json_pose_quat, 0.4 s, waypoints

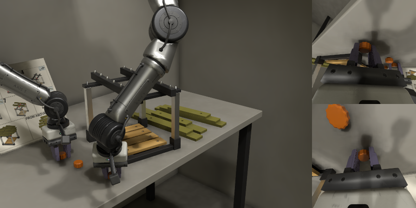R -11 -37 760, 0 0 -100, 11 -99 0, 27. L 187 59 767, -32 18 -93, -48 -88 -1, 27. Base. Camera 1052 -291 1317, -81 47 -35, 50 86 -1
{"right": {"position": [-0.011, -0.037, 0.760], "rotation": [0.001, 0.999, 0.053, -0.001], "gripper": 0.027}, "left": {"position": [0.187, 0.059, 0.767], "rotation": [0.050, -0.952, 0.240, 0.183], "gripper": 0.027}, "base": [0.000, 0.000, 0.000]}

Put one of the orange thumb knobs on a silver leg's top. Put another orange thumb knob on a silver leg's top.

{"right": {"position": [-0.015, -0.026, 0.863], "rotation": [0.000, 0.997, 0.081, -0.002], "gripper": 0.018}, "left": {"position": [0.199, 0.069, 0.874], "rotation": [0.004, -0.981, 0.014, 0.191], "gripper": 0.018}}
